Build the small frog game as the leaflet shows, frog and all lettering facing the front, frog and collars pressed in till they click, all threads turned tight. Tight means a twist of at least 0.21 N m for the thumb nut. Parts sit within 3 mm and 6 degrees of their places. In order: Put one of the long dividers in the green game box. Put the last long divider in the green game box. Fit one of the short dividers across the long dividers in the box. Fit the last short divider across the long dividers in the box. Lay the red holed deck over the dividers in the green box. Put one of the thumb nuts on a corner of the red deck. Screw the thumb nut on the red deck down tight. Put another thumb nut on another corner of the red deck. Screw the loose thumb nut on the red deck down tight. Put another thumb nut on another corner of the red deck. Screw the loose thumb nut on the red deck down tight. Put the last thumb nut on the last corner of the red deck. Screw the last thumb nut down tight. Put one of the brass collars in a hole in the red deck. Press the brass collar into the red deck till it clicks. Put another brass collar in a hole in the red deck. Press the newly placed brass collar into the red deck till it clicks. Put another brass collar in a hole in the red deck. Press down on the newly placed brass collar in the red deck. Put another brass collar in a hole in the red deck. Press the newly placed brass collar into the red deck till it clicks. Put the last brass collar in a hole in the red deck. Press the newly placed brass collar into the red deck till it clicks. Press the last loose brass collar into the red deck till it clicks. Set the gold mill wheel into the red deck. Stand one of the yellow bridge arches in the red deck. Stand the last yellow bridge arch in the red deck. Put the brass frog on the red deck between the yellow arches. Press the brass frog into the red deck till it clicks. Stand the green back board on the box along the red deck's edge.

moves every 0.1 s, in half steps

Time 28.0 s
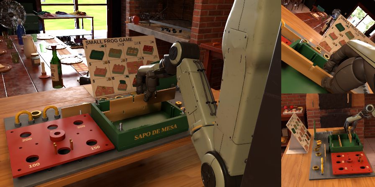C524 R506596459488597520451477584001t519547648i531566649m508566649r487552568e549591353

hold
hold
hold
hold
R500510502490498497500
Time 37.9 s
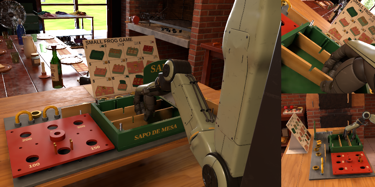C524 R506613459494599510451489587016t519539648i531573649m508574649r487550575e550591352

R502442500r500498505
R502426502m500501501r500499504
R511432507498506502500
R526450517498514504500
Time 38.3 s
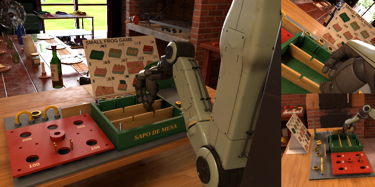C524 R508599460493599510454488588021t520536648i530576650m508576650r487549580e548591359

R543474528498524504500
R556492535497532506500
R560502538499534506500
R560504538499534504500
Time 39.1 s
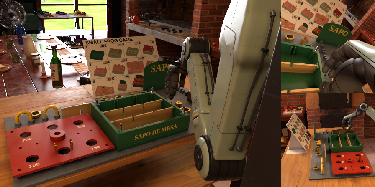C524 R534598476488599511504489599020t520536648i530576650m508576650r487549580e548591366

R560504538498534504500
R562504538498536504500
R560504538499536504500
R560504538499536504500
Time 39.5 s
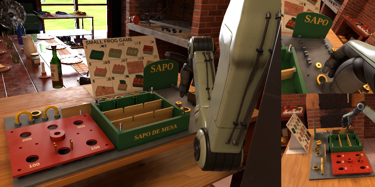C524 R547599485487598513531492595020t520536648i530576650m508576650r487549580e548590373

R560502538499534504500
R560502538499534504500
R560504538499536506500
R560504538499536506500
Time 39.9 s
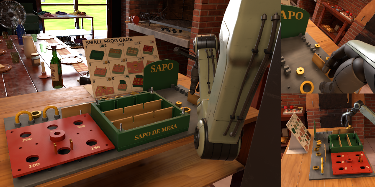C524 R561599493486598515556495583020t520536648i530576650m508576650r487549580e550589381

R560504538498534504500
R560504538498534504500
R556504535499536504500
R552504533499534504500
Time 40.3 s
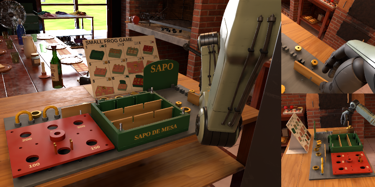C524 R572600501486598517574499567021t520536648i530576650m508576650r487549580e552585391

R539520525500524502500
R522542515500512500500
R507548505
R500538500
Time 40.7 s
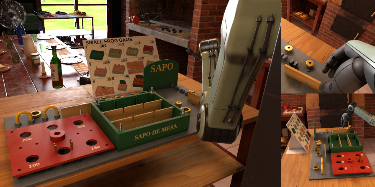C524 R578608505487597518581500558021t520536648i530576650m508576650r487549580e553584394

R498522498
hold
hold
hold
R500514500500500502500m500498499
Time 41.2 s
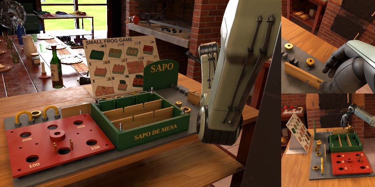C524 R578610505487597518581500559021t520536648i530576650m508576650r487549580e553585392

R500528500t500504500i500497500m500495499
R500530500i500496500m500495500
R500528498t500504500m500496500
R500520498t500503500i500496500m500496500
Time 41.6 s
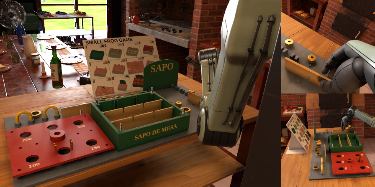C524 R578617505486597518581501559012t520540648i530573650m508571650r487549580e553586391

R500514500t500503500i500496500m500495500
Rt500503500i500496500
Rt500504500i500496500m500495500
Rt500501500i500496500m500499500
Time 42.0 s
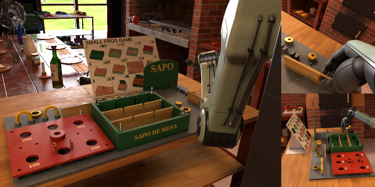C524 R578618505486597518581500559005t520543649i531568650m508566650r487549580e553586390

Rt500499500i500496500
R500496500i500495500m500501499
R500476500t500506499i500499500m500497499
R500450500t501515496i499497498m499493498r500500497
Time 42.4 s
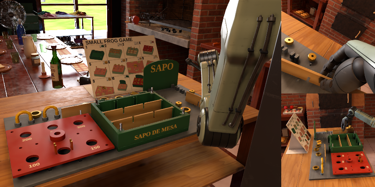C524 R578616505486597518581500559004t520542649i531564650m508566650r487549580e553586391

R496424498t502522492i498494496m499489495r500500496
R489408495t502521492i498491496
R464416483t502521492i498489496m499489495r500500497
R437436472498502500500r500500497
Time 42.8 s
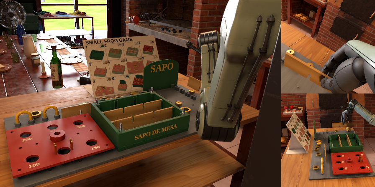C524 R575598503486597519581500558000t520546648i531566650m508565650r487549575e552584395

R418460461498504500500r500500497
R407480456500504500500r500501497
R403490453498504500500r500501497
R403490455498504502500
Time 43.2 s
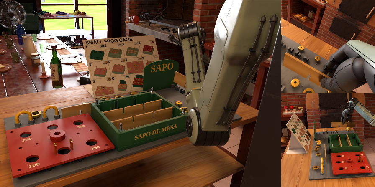C524 R555592494488597520583499556000t520545648i531565650m508564650r487550571e546586391

R403490455498504502500r500501497
R403488455
R403488455498502500500
R403490455498504500500r500501499
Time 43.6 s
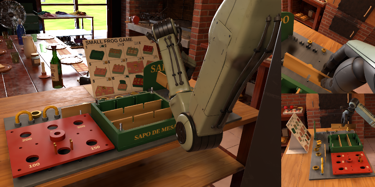C524 R534589484489597520585499553000t520545648i531565650m508564650r487550568e539586387

R403490453498504502500
R407492456498504502500
R426510466
R448528477
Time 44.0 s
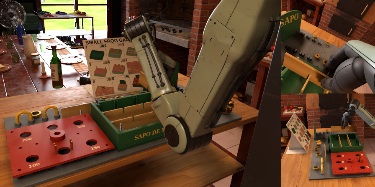C524 R515589475489597520586499551000t520545648i531565650m508564650r487551568e532586385

R473536487
R493534495
R500520500500500502500
R500506500
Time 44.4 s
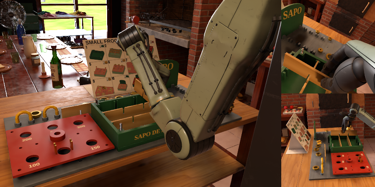C524 R512595473489597519586500551000t520545648i531565650m508564650r487551568e533587382

Rt501520493m499489494
hold
hold
R500504500499500494500
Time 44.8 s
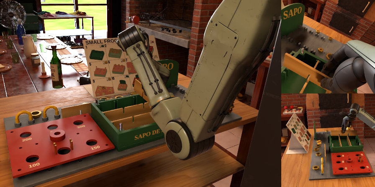C524 R511595473488597519586500551000t520545648i531565650m508564650r487551568e533587382

R498508502500498488500
R496512501500498486500
R496512499500498486500
R498512500499498490500
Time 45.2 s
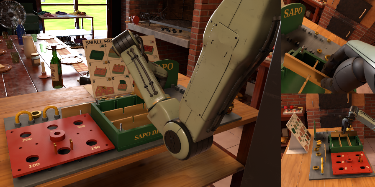C524 R511598473498598519585492552000t520545648i531565650m508564650r487551568e531587381

R502514500
R502512500
R500508500
R500504500
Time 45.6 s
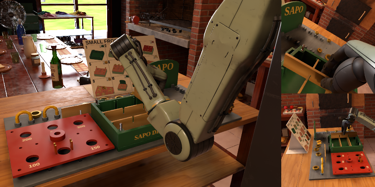C524 R511600473500598519585490552000t520545648i531565650m508564650r487551568e532587381

hold
hold
R502502500500500502500
R502506500501502504500
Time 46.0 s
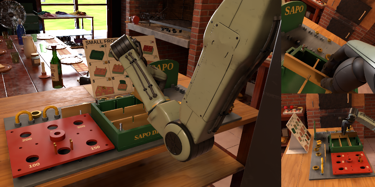C524 R511601473499598518585491552000t520545648i531565650m508564650r487551568e532587380

R498504498
R496502498
R502502500
R508502503
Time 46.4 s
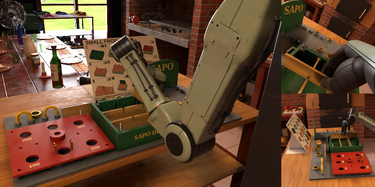C524 R511602473498598519585492551000t520545648i531565650m508564650r487551568e533588380

R502500500
R494500497
R498500500
R506500503
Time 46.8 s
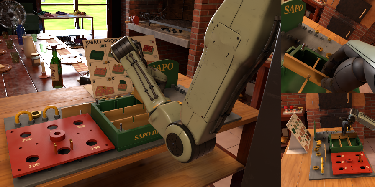C524 R511602473498598519585492551000t520545649i531565650m508564650r487551568e533588380

R502500500
R494500497
R498500500
R506502503
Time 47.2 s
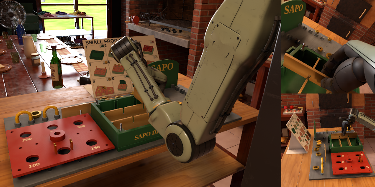C524 R511602473498598519585492551000t520545649i531565650m508564650r487551568e533588380

R504504502
R498504500
hold
hold
